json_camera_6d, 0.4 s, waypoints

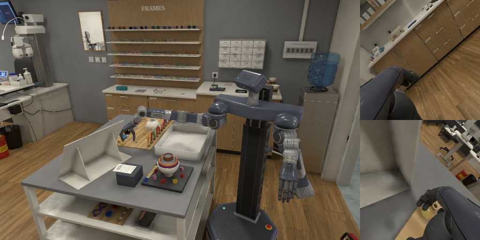R -375 141 1743, 2 94 35, -100 0 6, 61, tips 15 9 124, 24 85 125, 6 85 126, -10 40 67, -22 39 60. L 470 338 1107, -8 98 19, 40 -14 90, 96, tips 15 12 123, 21 -106 124, 4 -106 125, -13 -107 122, -28 -104 102. Base. Camera 1688, -2 -93 -38
{"right": {"position": [-0.375, 0.141, 1.743], "rotation": [-0.055, 0.353, -0.934, -0.998, 0.000, 0.059], "gripper": 0.061, "thumb": [0.015, 0.009, 0.124], "index": [0.024, 0.085, 0.125], "middle": [0.006, 0.085, 0.126], "ring": [-0.010, 0.040, 0.067], "little": [-0.022, 0.039, 0.060]}, "left": {"position": [0.470, 0.338, 1.107], "rotation": [-0.911, -0.148, 0.385, 0.405, -0.137, 0.904], "gripper": 0.096, "thumb": [0.015, 0.012, 0.123], "index": [0.021, -0.106, 0.124], "middle": [0.004, -0.106, 0.125], "ring": [-0.013, -0.107, 0.122], "little": [-0.028, -0.104, 0.102]}, "base": [0.000, 0.000, 0.000]}

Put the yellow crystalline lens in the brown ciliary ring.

{"right": {"position": [-0.428, 0.145, 1.791], "rotation": [-0.089, 0.377, -0.922, -0.996, -0.020, 0.088], "gripper": 0.061, "thumb": [0.015, 0.009, 0.124], "index": [0.024, 0.086, 0.125], "middle": [0.006, 0.085, 0.126], "ring": [-0.010, 0.040, 0.066], "little": [-0.021, 0.039, 0.060]}, "left": {"position": [0.470, 0.338, 1.107], "rotation": [-0.911, -0.149, 0.385, 0.404, -0.137, 0.904], "gripper": 0.096, "thumb": [0.015, 0.012, 0.123], "index": [0.021, -0.106, 0.124], "middle": [0.004, -0.106, 0.125], "ring": [-0.013, -0.107, 0.122], "little": [-0.028, -0.104, 0.102]}, "base": [0.000, 0.000, 0.000]}
